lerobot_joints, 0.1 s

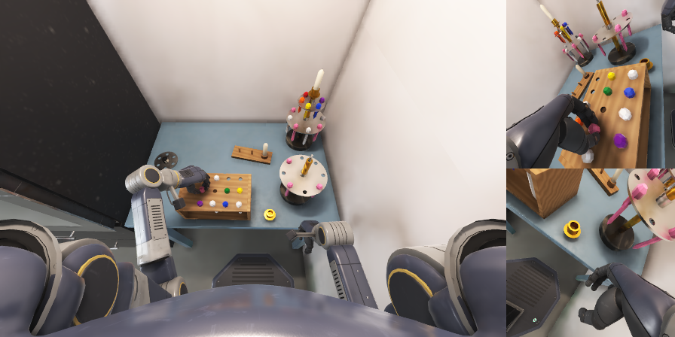R joints -4 -34 1 116 0 -70 4, 212 -190 63, -42 1 -91, 91 0 -42, 41, tips 15 19 124, 24 75 126, 7 74 125, -10 40 66, -22 39 60. L joints 11 -2 6 105 33 -85 -61, 397 197 142, 1 -1 -100, -70 71 -1, 14, tips 15 -32 124, 24 -60 126, 6 -61 126, -10 -40 62, -21 -40 56. Torso joints 700. Base. Head 0 59. Camera 99 0 785, 52 0 -86, 0 -100 0
{"right_j1.pos": -4.1, "right_j2.pos": -34.0, "right_j3.pos": 1.1, "right_j4.pos": 115.7, "right_j5.pos": 0.1, "right_j6.pos": -69.5, "right_j7.pos": 3.5, "right_grip.pos": 42, "right_thumb_x.pos": 15.1, "right_thumb_y.pos": 18.9, "right_thumb_z.pos": 124.4, "right_index_x.pos": 24.3, "right_index_y.pos": 74.6, "right_index_z.pos": 125.7, "right_middle_x.pos": 6.6, "right_middle_y.pos": 74.2, "right_middle_z.pos": 125.4, "right_ring_x.pos": -9.9, "right_ring_y.pos": 40.1, "right_ring_z.pos": 65.9, "right_little_x.pos": -21.5, "right_little_y.pos": 38.8, "right_little_z.pos": 59.7, "left_j1.pos": 11.4, "left_j2.pos": -1.8, "left_j3.pos": 6.3, "left_j4.pos": 104.9, "left_j5.pos": 33.3, "left_j6.pos": -84.8, "left_j7.pos": -60.9, "left_grip.pos": 14, "left_thumb_x.pos": 14.6, "left_thumb_y.pos": -31.9, "left_thumb_z.pos": 124.5, "left_index_x.pos": 24.4, "left_index_y.pos": -59.5, "left_index_z.pos": 125.6, "left_middle_x.pos": 6.0, "left_middle_y.pos": -61.3, "left_middle_z.pos": 125.6, "left_ring_x.pos": -9.6, "left_ring_y.pos": -40.4, "left_ring_z.pos": 61.7, "left_little_x.pos": -20.8, "left_little_y.pos": -39.9, "left_little_z.pos": 56.2, "t1.pos": 699.8, "forward.pos": 0.0, "left.pos": 0.0, "turn_left.pos": 0.0, "pan.pos": 0.0, "tilt.pos": 58.9}

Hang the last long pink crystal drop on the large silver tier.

{"right_j1.pos": -4.1, "right_j2.pos": -34.0, "right_j3.pos": 1.1, "right_j4.pos": 115.7, "right_j5.pos": 0.1, "right_j6.pos": -69.5, "right_j7.pos": 3.6, "right_grip.pos": 42, "right_thumb_x.pos": 15.2, "right_thumb_y.pos": 18.4, "right_thumb_z.pos": 124.4, "right_index_x.pos": 24.2, "right_index_y.pos": 74.6, "right_index_z.pos": 125.7, "right_middle_x.pos": 6.6, "right_middle_y.pos": 74.0, "right_middle_z.pos": 125.3, "right_ring_x.pos": -9.9, "right_ring_y.pos": 40.1, "right_ring_z.pos": 65.4, "right_little_x.pos": -20.9, "right_little_y.pos": 38.9, "right_little_z.pos": 59.1, "left_j1.pos": 11.4, "left_j2.pos": -1.5, "left_j3.pos": 6.3, "left_j4.pos": 105.9, "left_j5.pos": 33.2, "left_j6.pos": -86.0, "left_j7.pos": -60.2, "left_grip.pos": 0, "left_thumb_x.pos": 15.7, "left_thumb_y.pos": -42.6, "left_thumb_z.pos": 121.6, "left_index_x.pos": 22.9, "left_index_y.pos": -53.8, "left_index_z.pos": 123.8, "left_middle_x.pos": 5.7, "left_middle_y.pos": -57.1, "left_middle_z.pos": 124.2, "left_ring_x.pos": -9.6, "left_ring_y.pos": -40.4, "left_ring_z.pos": 59.2, "left_little_x.pos": -20.4, "left_little_y.pos": -39.6, "left_little_z.pos": 54.9, "t1.pos": 699.8, "forward.pos": 0.0, "left.pos": 0.0, "turn_left.pos": 0.0, "pan.pos": 0.0, "tilt.pos": 58.9}
